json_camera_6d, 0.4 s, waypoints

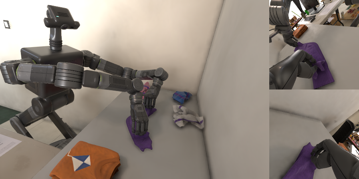R 30 203 707, -7 94 34, 30 35 -89, 0, tips 16 45 121, 22 58 125, 5 57 123, -12 55 122, -27 57 109. L 84 106 942, -9 91 40, 56 -28 78, 0, tips 17 -48 121, 22 -60 126, 3 -54 125, -13 -50 122, -27 -52 109. Base. Camera 1304, 9 -91 -40
{"right": {"position": [0.030, 0.203, 0.707], "rotation": [0.951, -0.037, 0.307, 0.301, 0.346, -0.889], "gripper": 0.000, "thumb": [0.016, 0.045, 0.121], "index": [0.022, 0.058, 0.125], "middle": [0.005, 0.057, 0.123], "ring": [-0.012, 0.055, 0.122], "little": [-0.027, 0.057, 0.109]}, "left": {"position": [0.084, 0.106, 0.942], "rotation": [-0.826, -0.292, 0.482, 0.556, -0.284, 0.781], "gripper": 0.000, "thumb": [0.017, -0.048, 0.121], "index": [0.022, -0.060, 0.126], "middle": [0.003, -0.054, 0.125], "ring": [-0.013, -0.050, 0.122], "little": [-0.027, -0.052, 0.109]}, "base": [0.000, 0.000, 0.000]}

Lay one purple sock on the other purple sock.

{"right": {"position": [0.033, 0.216, 0.711], "rotation": [0.951, -0.037, 0.307, 0.301, 0.346, -0.889], "gripper": 0.000, "thumb": [0.017, 0.055, 0.117], "index": [0.021, 0.049, 0.121], "middle": [0.005, 0.056, 0.123], "ring": [-0.012, 0.056, 0.122], "little": [-0.027, 0.057, 0.109]}, "left": {"position": [0.087, 0.117, 0.947], "rotation": [-0.826, -0.292, 0.482, 0.556, -0.284, 0.781], "gripper": 0.000, "thumb": [0.020, -0.078, 0.102], "index": [0.020, -0.034, 0.114], "middle": [0.005, -0.044, 0.119], "ring": [-0.013, -0.050, 0.122], "little": [-0.027, -0.052, 0.109]}, "base": [0.000, 0.000, 0.000]}
